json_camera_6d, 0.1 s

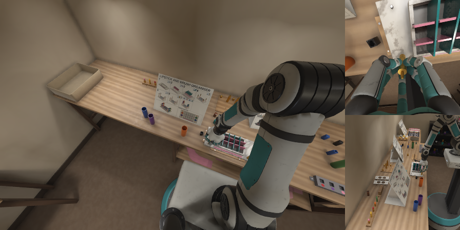R 261 175 846, -1 56 83, 7 83 -56, 15, tips 0 -16 146, 15 -4 146, 8 13 146, -10 12 146, -14 -6 147. Base. Camera 1676, 0 -55 -83
{"arm": {"position": [0.261, 0.175, 0.846], "rotation": [0.998, -0.050, 0.043, 0.066, 0.828, -0.556], "gripper": 0.015, "thumb": [0.000, -0.016, 0.146], "index": [0.015, -0.004, 0.146], "middle": [0.008, 0.013, 0.146], "ring": [-0.010, 0.012, 0.146], "little": [-0.014, -0.006, 0.147]}, "base": [0.000, 0.000, 0.000]}

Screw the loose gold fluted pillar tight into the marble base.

{"arm": {"position": [0.262, 0.174, 0.844], "rotation": [0.997, -0.058, 0.047, 0.074, 0.832, -0.550], "gripper": 0.001, "thumb": [0.000, -0.016, 0.146], "index": [0.014, -0.004, 0.146], "middle": [0.008, 0.012, 0.146], "ring": [-0.009, 0.012, 0.146], "little": [-0.014, -0.005, 0.147]}, "base": [0.000, 0.000, 0.000]}
